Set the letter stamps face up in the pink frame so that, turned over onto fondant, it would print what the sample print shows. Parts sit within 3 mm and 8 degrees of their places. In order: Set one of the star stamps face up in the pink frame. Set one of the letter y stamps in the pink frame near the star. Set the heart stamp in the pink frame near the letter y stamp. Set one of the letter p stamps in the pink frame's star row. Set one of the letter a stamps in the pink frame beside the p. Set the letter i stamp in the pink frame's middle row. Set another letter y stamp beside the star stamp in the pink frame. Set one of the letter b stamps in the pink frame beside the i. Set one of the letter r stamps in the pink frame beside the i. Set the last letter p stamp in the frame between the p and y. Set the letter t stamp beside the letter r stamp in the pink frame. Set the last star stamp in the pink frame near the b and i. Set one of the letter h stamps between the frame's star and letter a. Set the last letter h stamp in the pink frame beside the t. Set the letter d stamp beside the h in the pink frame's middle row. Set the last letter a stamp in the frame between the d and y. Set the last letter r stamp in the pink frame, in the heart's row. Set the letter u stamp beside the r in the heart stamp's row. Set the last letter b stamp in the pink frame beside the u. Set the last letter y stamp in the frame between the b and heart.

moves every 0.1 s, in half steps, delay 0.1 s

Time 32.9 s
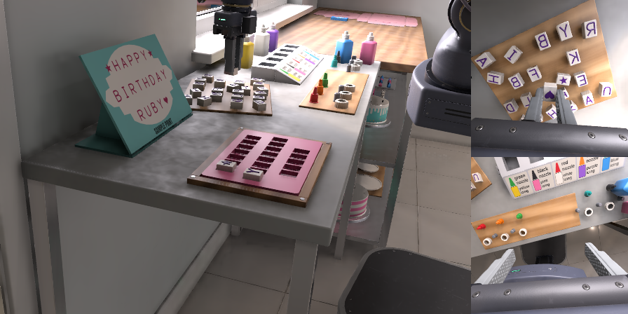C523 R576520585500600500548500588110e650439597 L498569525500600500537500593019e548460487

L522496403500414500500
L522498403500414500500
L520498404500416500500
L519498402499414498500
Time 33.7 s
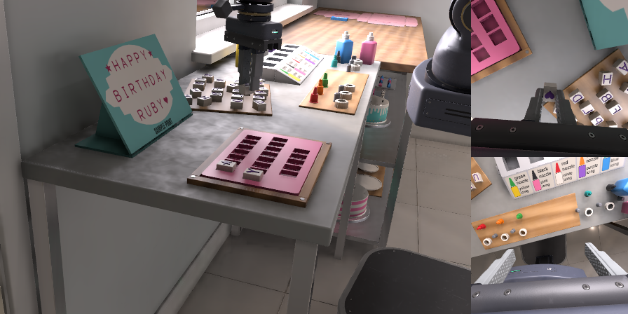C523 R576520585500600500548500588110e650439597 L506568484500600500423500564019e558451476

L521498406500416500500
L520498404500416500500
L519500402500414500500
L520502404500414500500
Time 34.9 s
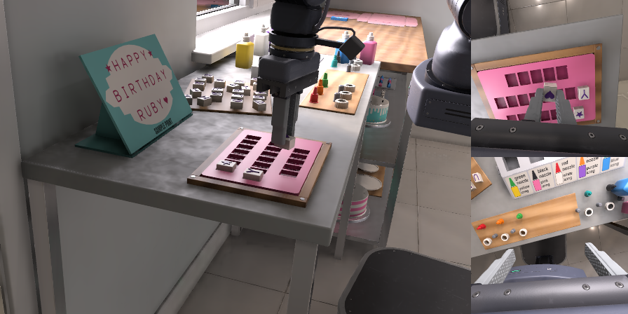C523 R576520584500600500548500588110e650439597 L517573425500600500457500410019e554457463

L507514478500480500500
L503508494
L503504501
hold
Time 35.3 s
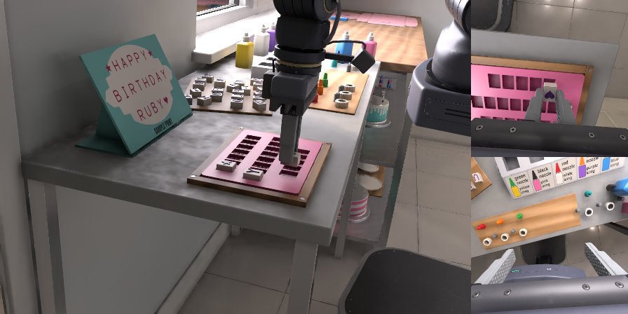C523 R576520584500600500548500588110e650439597 L518576421500600500469500405019e552459462

hold
hold
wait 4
L503508501
L503518501
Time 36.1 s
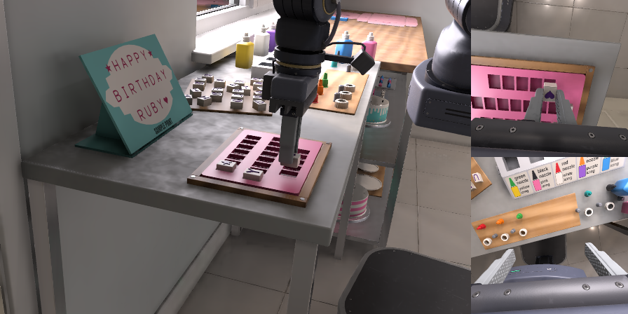C523 R576520584500600500548500588110e650439597 L518577421500600500469500405019e551460462

L503520501
L501512502
L501508502
L503508501
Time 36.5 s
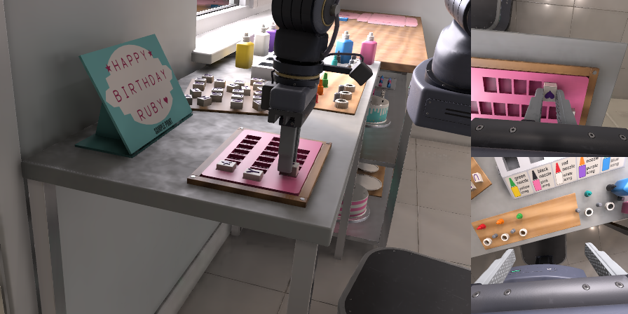C523 R576520584500600500548500588110e650439597 L518580421500600500469500405019e549462461

L503506501
L503506501
hold
hold
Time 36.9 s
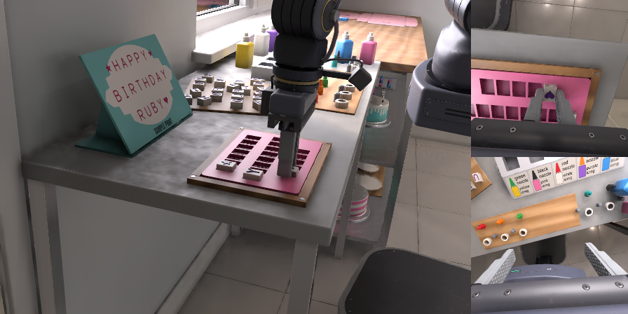C523 R576520584500600500548500588110e650439597 L518582421500600500469500405019e549463461

L502500499500500500516
hold
hold
hold
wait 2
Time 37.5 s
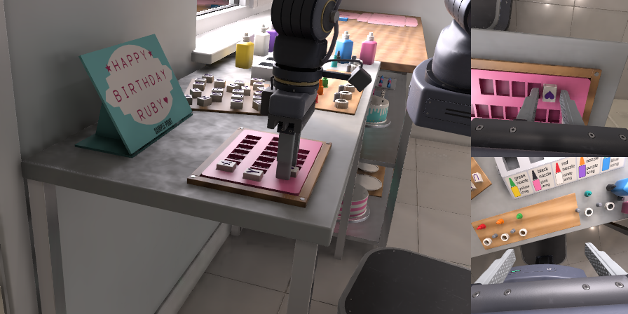C523 R576521584500600500548500588110e650439597 L518582421500600500469500405035e549463461

L503496501
L503486501
L502474504
L500466513501502502500
L498464526500508500500
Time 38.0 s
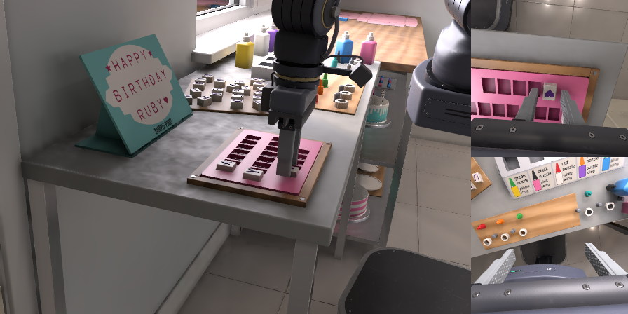C523 R576520584500600500548500588110e650439597 L518579421500600500469500405035e550461462

L494466548500518500500
L491470573500526500500
L486474595500532500500
L485480605500536500500
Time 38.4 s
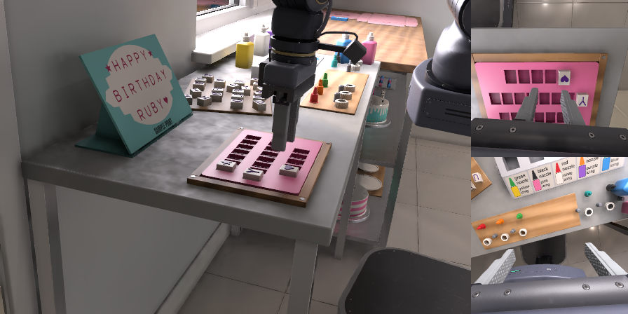C523 R576520584500600500548500588110e650439597 L516572434500600500455500411035e556454469

L484486608500538500500
L485490609500540500500
L483496610500540500500
L485498609500538500500
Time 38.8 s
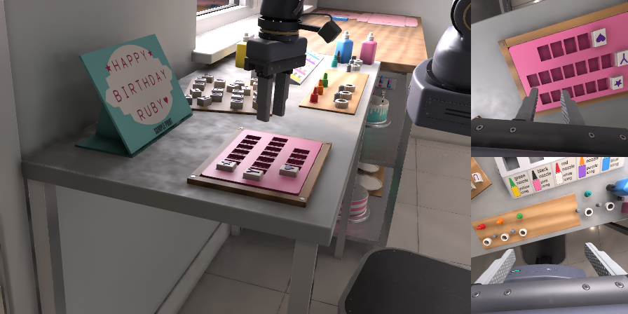C523 R576520584500600500548500588110e650439597 L512570456500600500432500427035e559451478

L485498609500538500500
L484498608500538500500
L483498610502540499500
L483498610502540499500
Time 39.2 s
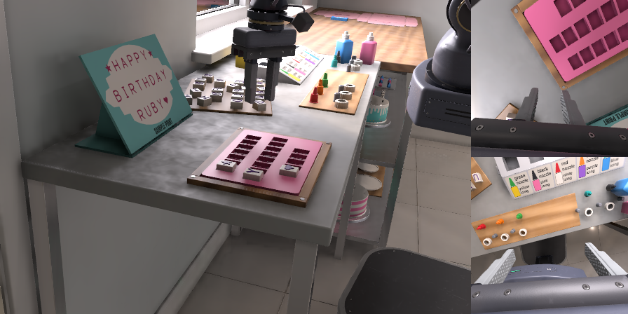C523 R576520585500600500548500588110e650439597 L508570479500600499414500449035e558451487

L484500608501538502500
L483504606501538502500
L483508606500538500500
L486510607500538500500
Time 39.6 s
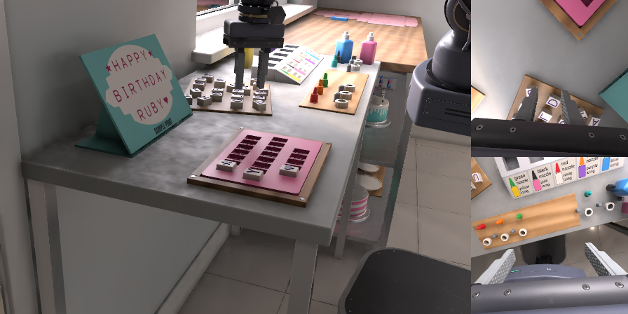C523 R576520585500600500548500588110e650439597 L505570500500600500404500472035e557453494

L487516600500534500500
L487520583502530499500
L491522557503520501500
L495522534501512502500
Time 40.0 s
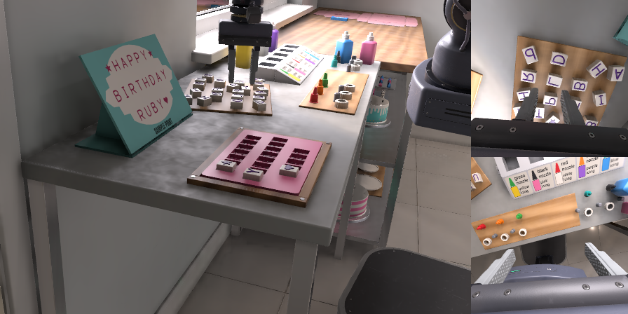C523 R576521585500600500548500588110e650439597 L501574520500600499400500497035e553458505

L499514516
hold
L502498499
hold
hold
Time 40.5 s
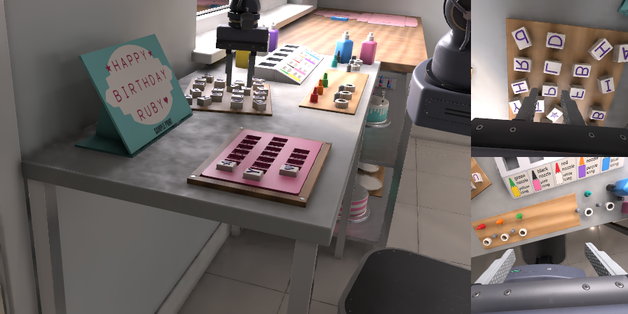C523 R576521585500600500548500588110e650439597 L501577525500600500400500502035e552461508

hold
hold
L501500497
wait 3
L502508499
L502518499500502500500
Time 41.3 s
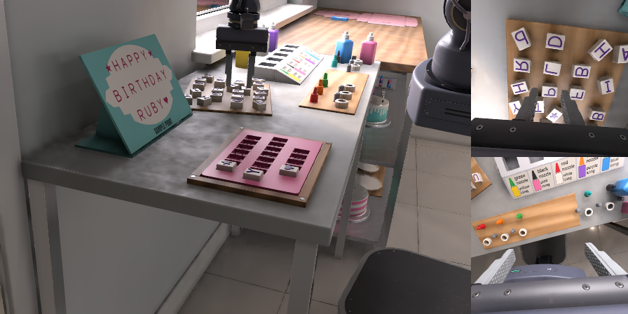C523 R576520585500600500548500588110e650439597 L500577525500600500400500502035e551461508

L502520499
L500514500
L502508499
hold
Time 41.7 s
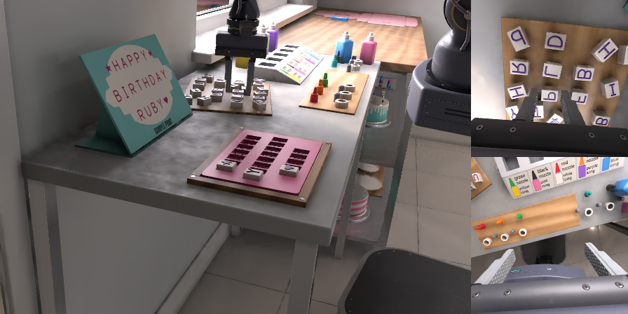C523 R576521585500600500548500588110e650439597 L500581525500600500400500503035e550463509

L502500499
hold
hold
L502498499500500500481
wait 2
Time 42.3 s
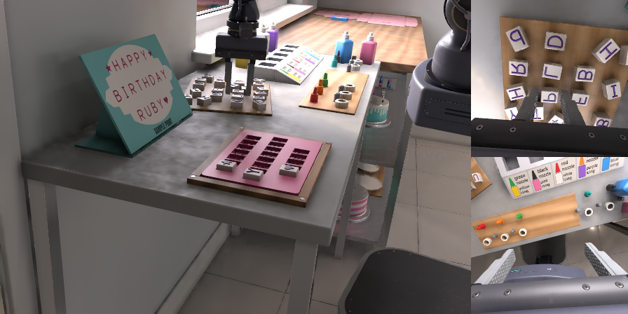C523 R576521585500600500548500588110e650439597 L500581525500600500400500503031e550463509

hold
hold
hold
L502494499
L502486499
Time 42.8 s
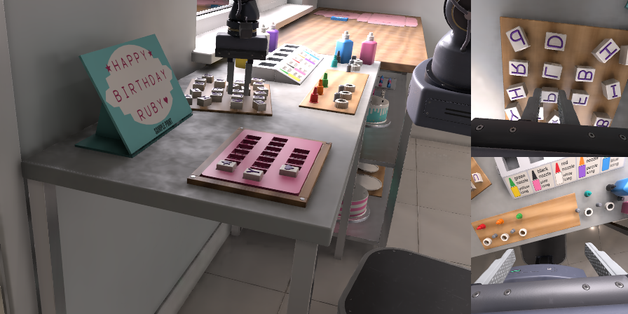C523 R576521585500600500548500588110e650439597 L500581525500600500400500503025e550463508

L502476499
L502468499
L502464495e510482481
L502464483e509480475
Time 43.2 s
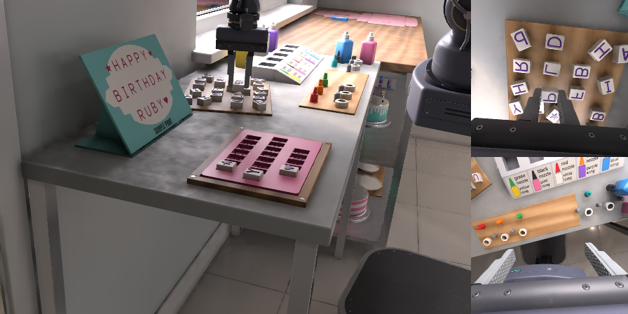C523 R576521585500600500548500588110e650439597 L501575524500600500400500503025e552460506

L502468461500504500500e509478466
L501470434500506500500e511478456
L500476410500508500500
L502482395500510500500
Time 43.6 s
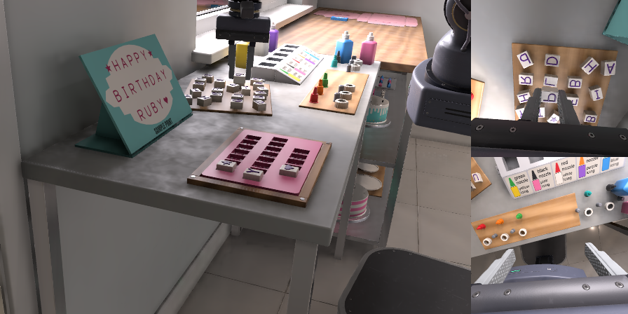C523 R576521585500600500548500588110e650439597 L501569512500600500400500507025e554455497

L502490386500512500500
L502494384500512500500
L501498382500510500500
L502498386500510500500
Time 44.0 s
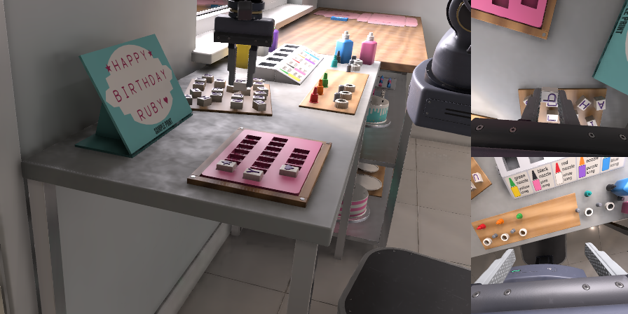C523 R576520584500600500548500588110e650439597 L501568488500600501401500515025e555453483

L503500385498512501500
L502498386498512501500
L502500386500510500500
L502504384499510498500
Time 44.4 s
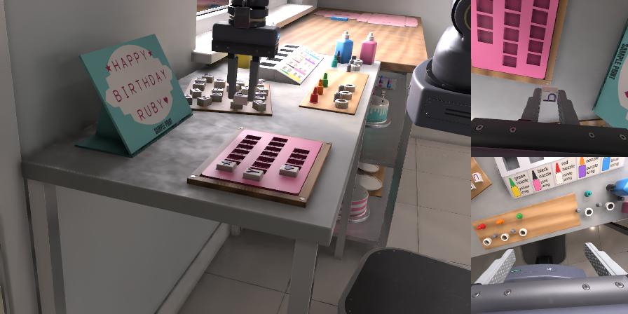C523 R576520585500600500548500588110e650439597 L501568466500600500403500523025e556453474

L503512393500510500500
L503518402498510501500
L502524422498508501500
L501528450
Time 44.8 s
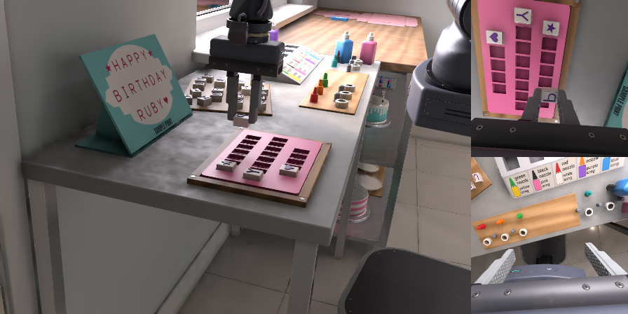C523 R576520584500600500548500588110e650439597 L501572443500600500405500530025e553458463

L502522474500502500500
L502514490
L502504499
hold
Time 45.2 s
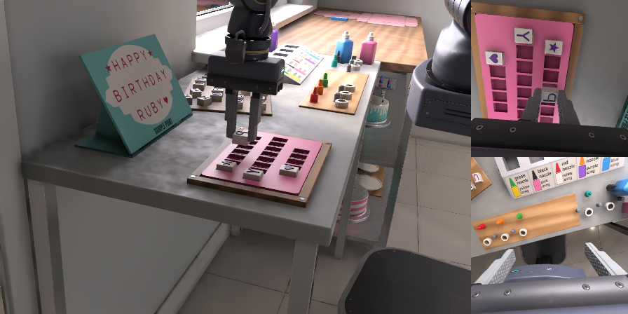C523 R576520584500600500548500588110e650439597 L501576439500600500405500531025e551461461

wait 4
L504498503
hold
hold
hold
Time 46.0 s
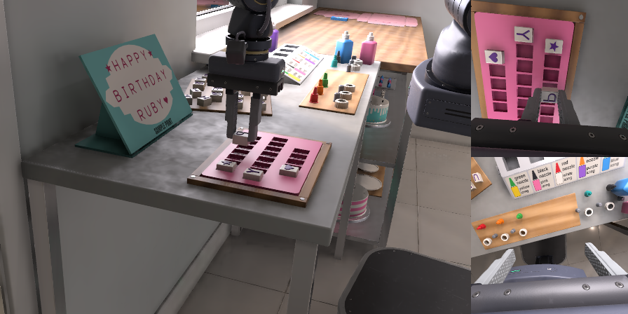C523 R576520584500600500548500588110e650439597 L501576439500600500405500531025e551461461

L501508502
L501518502
L503520501
L503514501
L503508501
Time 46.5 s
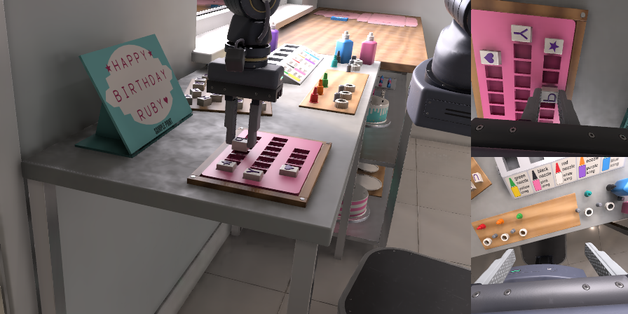C523 R576520584500600500548500588110e650439597 L501579440500600500405500531025e549463461

L503506501
L503506501
L503506501
hold
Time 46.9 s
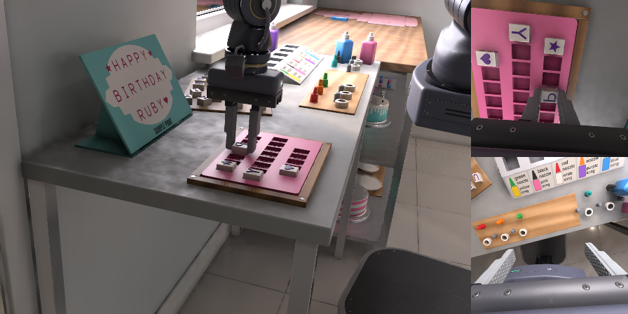C523 R576520584500600500548500588110e650439597 L501581440500600500405500531025e548464461

hold
hold
L502498499500500500510
hold
hold
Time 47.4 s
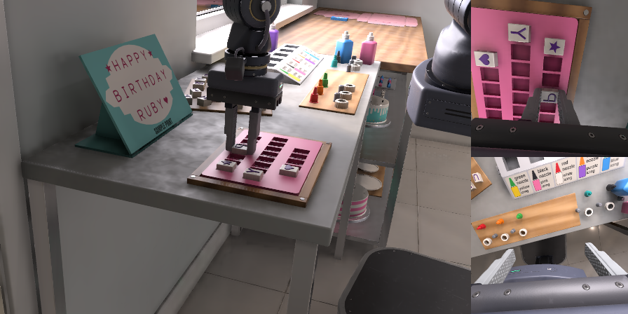C523 R576520584500600500548500588110e650439597 L501581439500600500405500531032e548464461

hold
L501492502
L503482501
L504470507
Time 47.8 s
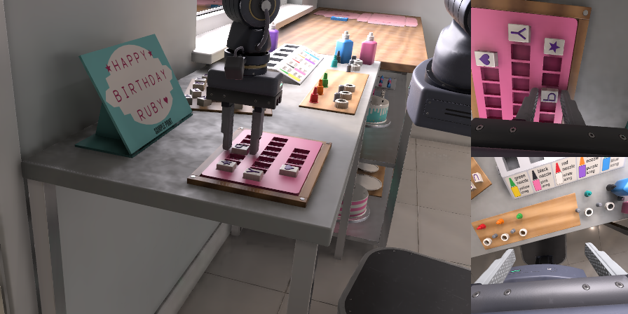C523 R576520584500600500548500588110e650439597 L501580440500600500405500531035e549463461

L505466518
L506466537501498502500
L510468562500496500500
L511470587500494500500
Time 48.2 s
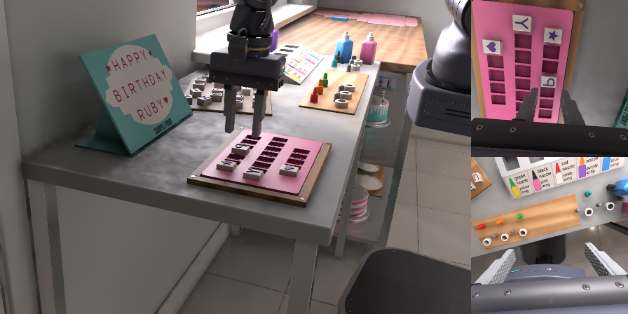C523 R576520584500600500548500588110e650439597 L502573447500600500404500529035e553458465

L513476602500494500500
L515482607500494500500
L514488610500494500500
L514494610500494500500
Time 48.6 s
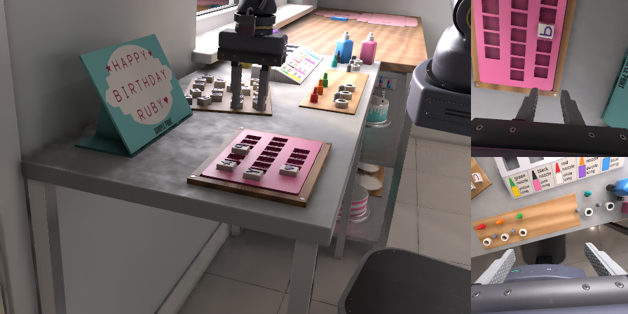C523 R576520585500600500548500588110e650439597 L504570469500600500403500525035e557453474

L515498612500494500500
L517498611500492500500
L514498610500492500500
L514498608500494500500
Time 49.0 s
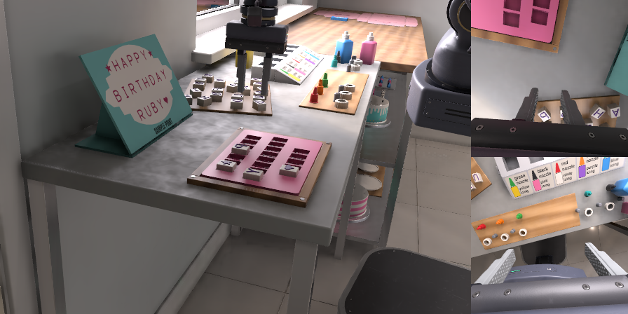C523 R576520585500600500548500588110e650439597 L507570492500600499402500520035e558451486

L515498612500494500500e503502553
L515500612503494501500e503506553
L514502608503494501500e504508559
L515504612500494500500e503514566
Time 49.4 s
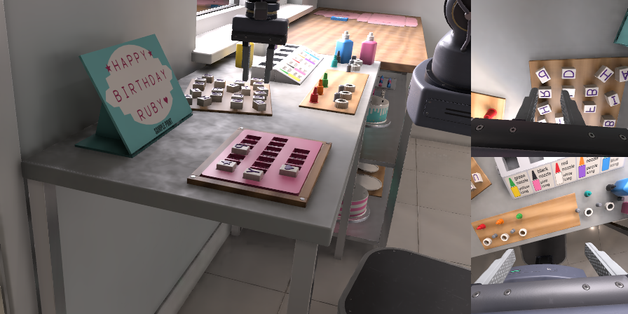C523 R576521585500600500548500588110e650439597 L510570516500600500401500516035e559452498

L515508612500492500500e502518569
L513514604500492500500
L511518591
L510522571503496501500
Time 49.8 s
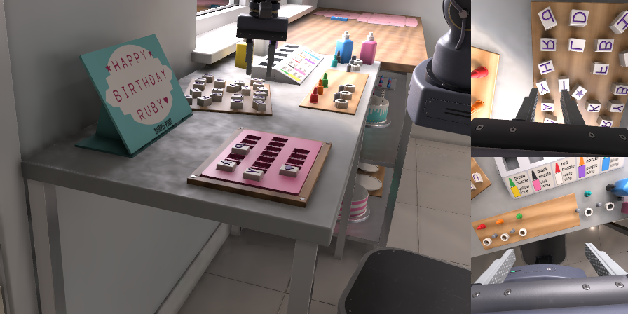C523 R576521585500600500548500588110e650439597 L512573538500600499401500511035e559457512

L509524547
L506518524
L502508508500500500500
hold
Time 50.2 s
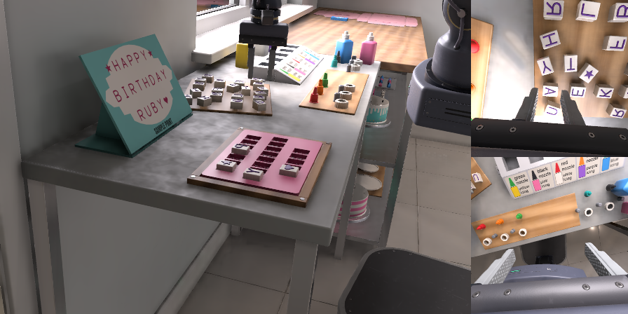C523 R576521585500600500548500588110e650439597 L513577545500600500400500509035e559460517

hold
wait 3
L501500497
hold
L501498497
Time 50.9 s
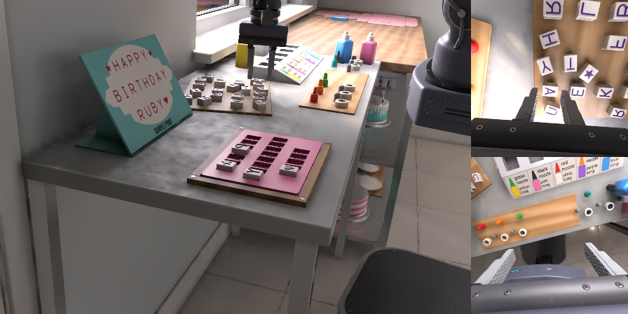C523 R576521585500600500548500588110e650439597 L513577544500600500400500510035e558460517

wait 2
L500510500
L499520498500498500500
L499520498
L502514499
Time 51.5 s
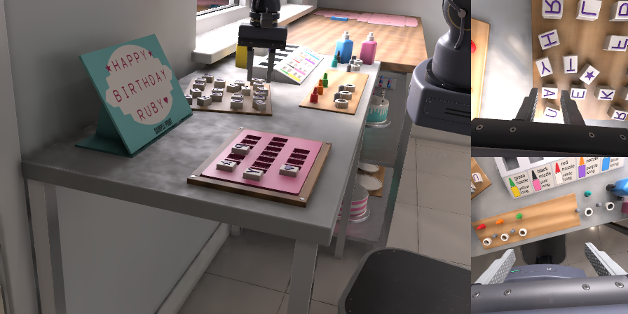C523 R576521585500600500548500588110e650439597 L513580544500600500400500509035e557462518

L503508501
hold
L502500499
hold
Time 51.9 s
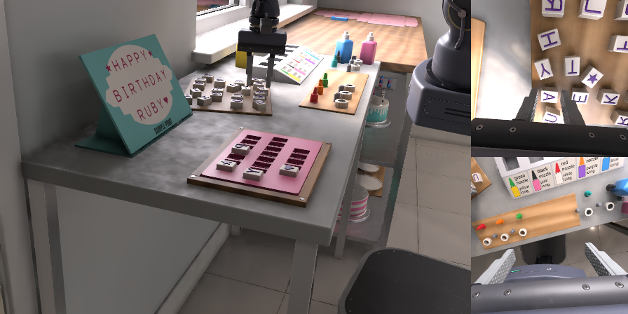C523 R576521585500600500548500588110e650439597 L513581544500600500400500509035e556462519

hold
L502498499500500500481
hold
hold
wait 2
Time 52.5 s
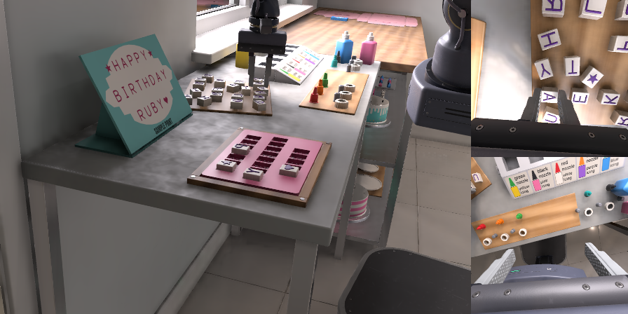C523 R576521585500600500548500588110e650439597 L513581544500600500400500509025e557462519

hold
L502494499
L502486499
L502476499
L502468499
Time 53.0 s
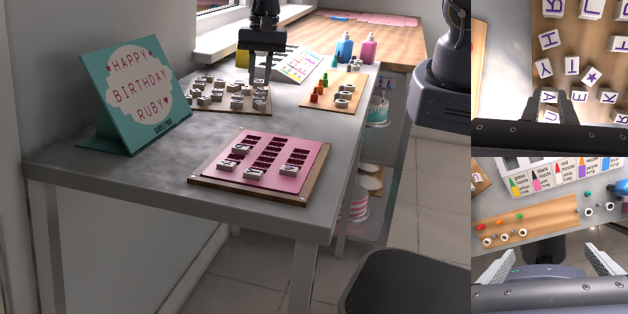C523 R576521585500600500548500588110e650439597 L513579544500600500400500509025e557462519

L501466493
L500468482500502500500
L497472463
L494474442500504500500
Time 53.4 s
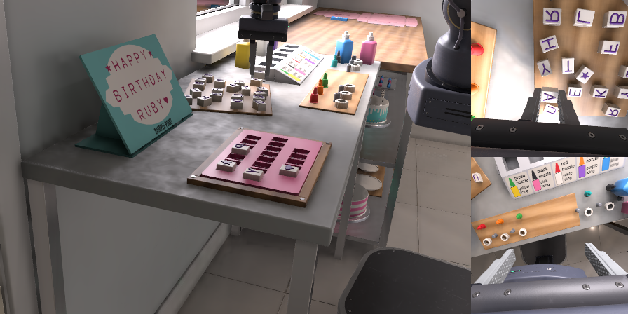C523 R576521585500600500548500588110e650439597 L513572541500600500400500510025e560457514

L492478421500506500500
L490482404500506500500
L492486398500506500500
L491490396500506500500
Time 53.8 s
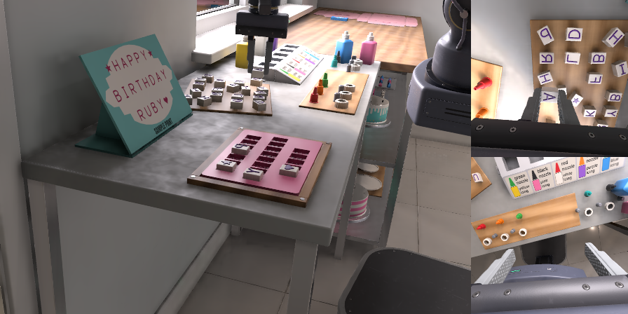C523 R576521585500600500548500588110e650439597 L511568522500600500401500514025e560452501

L491494396498508501500
L491498392498508501500
L491498396500506500500
L491498396500506500500
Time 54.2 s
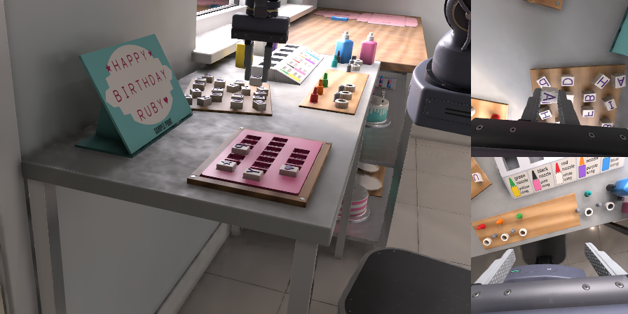C523 R576520585500600500548500588110e650439597 L508568500500600500402500519025e559450489

L490498395500506500500
L490500395500506500500
L491500396498506501500
L492500398498508501500
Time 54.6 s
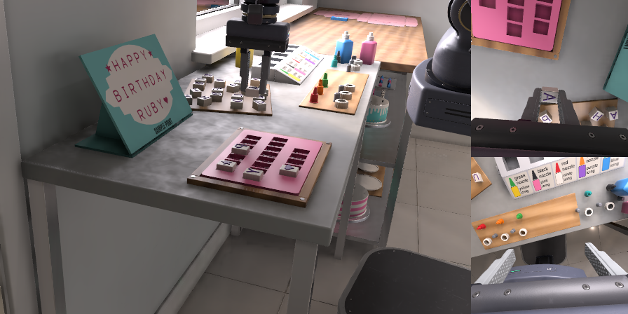C523 R576520584500600500548500588110e650439597 L506568478500600500403500524025e558451478

L492504398500508500500
L489508397500506500500
L491514401498506501500
L493518413498506501500
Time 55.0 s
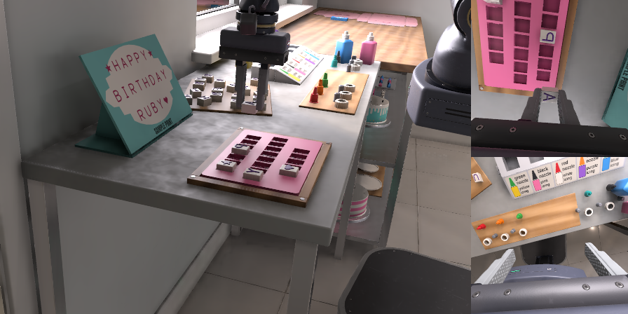C523 R576520584500600500548500588110e650439597 L504570456500600500404500529025e556454469

L495522430
L496524453500502500500
L500520478500502500500
L500512491
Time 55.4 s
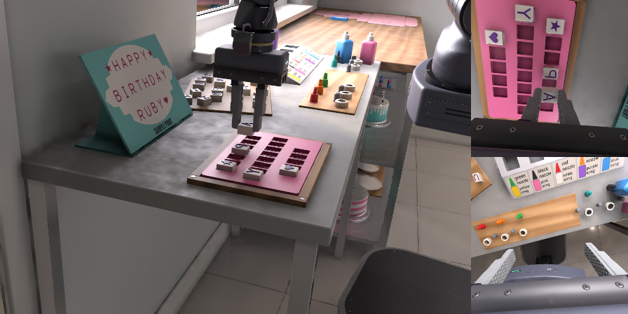C523 R576520584500600500548500588110e650439597 L503575445500600500405500531025e552458464

hold
hold
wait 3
L504498503
L505498504
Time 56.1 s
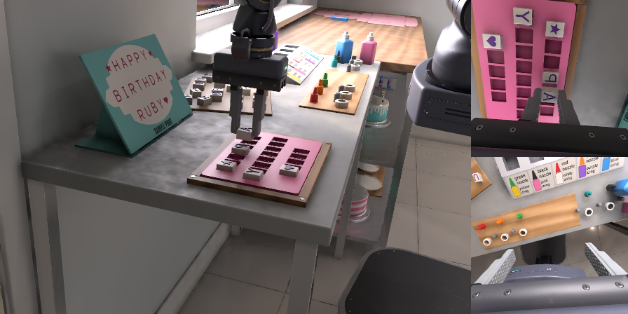C523 R576520584500600500548500588110e650439597 L503576445500600500405500531025e552459464

hold
hold
hold
L502508499
L502518499
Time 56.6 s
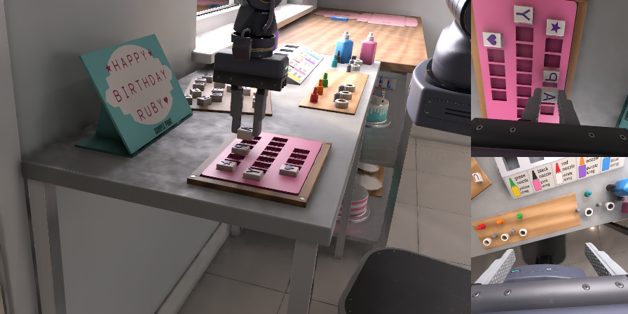C523 R576520584500600500548500588110e650439597 L503576445500600500405500531025e551459464

L503520501
L503514501
L503508501
L502506499
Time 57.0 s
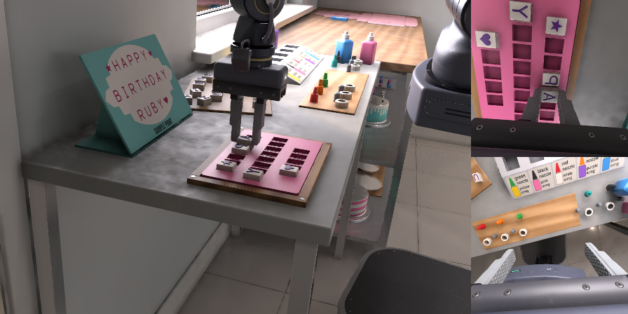C523 R576520584500600500548500588110e650439597 L503580446500600500405500531025e550460464

L502506499
L502506499
L501502502
hold
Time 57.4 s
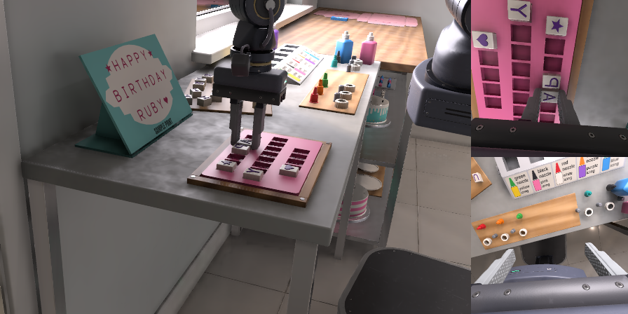C523 R576520584500600500548500588110e650439597 L503581445500600500405500531025e549462464

hold
hold
L502498499500500500510
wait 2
L503498501
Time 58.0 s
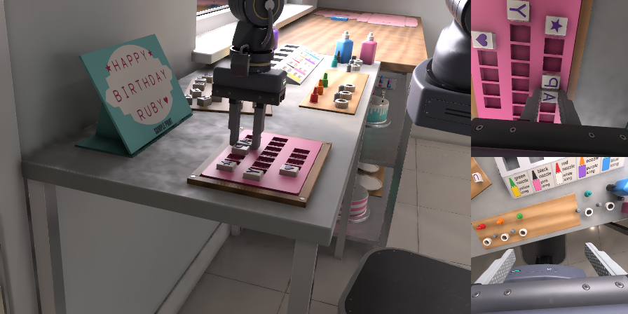C523 R576520584500600500548500588110e650439597 L503581445500600500405500531035e549462464

L503492501
L503482501
L501470506500502500500
L498462517500506500500
